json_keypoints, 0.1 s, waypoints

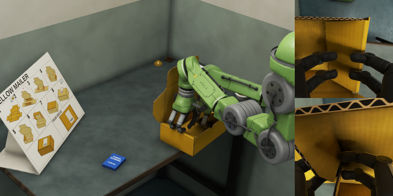R 551 -98 806, 11 -15 -98, -3 99 -15, 0, tips 18 -15 128, 18 1 122, -18 3 124, -18 -13 131. L 528 81 874, 1 3 -100, -10 99 3, 20, tips 18 17 128, 18 -19 130, -18 -19 130, -18 17 129. Base. Camera -430 1244 1876, 61 -62 -50, -70 -72 3
{"right": {"points": [538.3, -80.1, 924.4, 551.6, -107.8, 808.0, 550.9, -87.7, 804.9], "thumb": [18.0, -15.3, 128.0], "index": [18.4, 1.0, 121.8], "middle": [-18.4, 2.7, 123.6], "ring": [-18.4, -13.0, 131.2]}, "left": {"points": [527.3, 76.5, 993.9, 526.1, 100.3, 874.6, 530.0, 60.9, 873.3], "thumb": [18.2, 17.0, 128.2], "index": [18.4, -18.6, 130.2], "middle": [-18.4, -18.6, 130.3], "ring": [-18.4, 16.8, 128.9]}, "base": [0.0, 0.0, 0.000]}

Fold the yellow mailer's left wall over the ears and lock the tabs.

{"right": {"points": [538.6, -80.9, 912.3, 550.2, -108.1, 795.6, 549.4, -88.3, 792.6], "thumb": [18.4, -3.1, 121.4], "index": [18.4, -9.0, 119.1], "middle": [-18.4, -9.5, 117.8], "ring": [-18.4, 11.7, 113.0]}, "left": {"points": [528.1, 80.1, 981.8, 526.1, 102.5, 861.9, 530.0, 59.1, 861.7], "thumb": [18.0, 21.1, 132.8], "index": [18.4, -18.3, 130.1], "middle": [-18.4, -18.5, 130.3], "ring": [-18.4, 21.9, 132.3]}, "base": [0.0, -0.1, 0.000]}
